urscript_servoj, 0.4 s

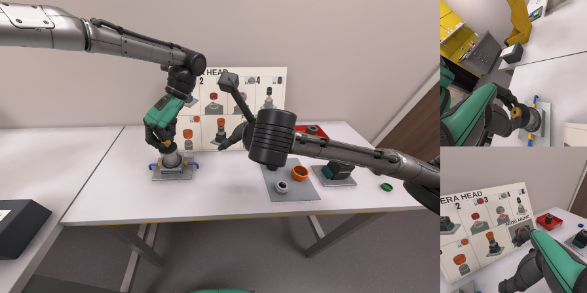R joints 78 41 -70 135 30 -102 135, 479 -51 157, 44 46 -77, 71 -70 -1, 84, tips 15 -3 124, 24 96 125, 7 96 125, -10 40 66, -21 39 59. L joints 129 11 -133 73 128 -107 173, 505 148 132, 0 0 -100, 65 -76 0, 17, tips 15 -32 124, 24 -63 125, 5 -65 125, -10 -43 56, -22 -42 51. Torso joints 224. Base. Head -2 34. Camera 153 -2 429, 73 -2 -68, -3 -100 0
servoj([1.3582, 0.7203, -1.2175, 2.3508, 0.5184, -1.7833, 2.3476]) # right
rq_move(31) # right
set_thumb([0.015, -0.003, 0.124]) # right
set_index([0.024, 0.096, 0.125]) # right
set_middle([0.007, 0.096, 0.125]) # right
set_ring([-0.010, 0.040, 0.066]) # right
set_little([-0.021, 0.039, 0.059]) # right
servoj([2.2562, 0.1856, -2.3217, 1.2688, 2.2316, -1.8603, 3.0193]) # left
rq_move(209) # left
set_thumb([0.015, -0.032, 0.124]) # left
set_index([0.024, -0.063, 0.125]) # left
set_middle([0.005, -0.065, 0.125]) # left
set_ring([-0.010, -0.043, 0.056]) # left
set_little([-0.022, -0.042, 0.051]) # left
set_torso([0.224])
set_base([0.000, 0.000, 0.0000])
set_head([-0.0268, 0.6004])

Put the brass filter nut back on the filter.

set_index([0.024, 0.097, 0.125]) # right
set_middle([0.006, 0.097, 0.125]) # right
servoj([2.2540, 0.1851, -2.3216, 1.2689, 2.2304, -1.8580, 3.0198]) # left
rq_move(250) # left
set_thumb([0.015, -0.041, 0.121]) # left
set_index([0.023, -0.060, 0.124]) # left
set_middle([0.005, -0.058, 0.122]) # left
set_little([-0.021, -0.041, 0.051]) # left
